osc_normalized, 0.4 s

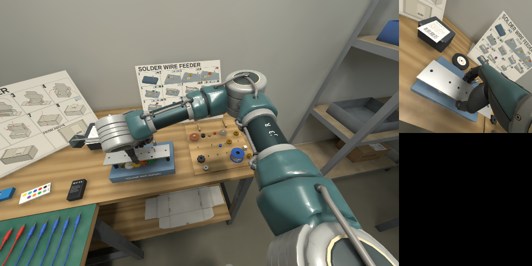R 541 -35 110, 0 0 -100, 94 -35 0, 52, tips 15 11 124, 23 79 125, 7 79 126, -10 43 56, -22 42 51. Base. Head -31 44. Camera 125 -45 552, 61 -37 -70, -52 -86 0

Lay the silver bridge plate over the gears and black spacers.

[0.019, -0.009, -0.027, -0.010, 0.008, -0.015, 0.22, 0.000, 0.000, 0.000, 0.000, 0.000, 0.000, 0.000, 0.000, 0.000, 0.000, 0.000, 0.000, 0.000, 0.000, 0.000, 0.000, 0.000, 0.000, 0.000, 0.000]
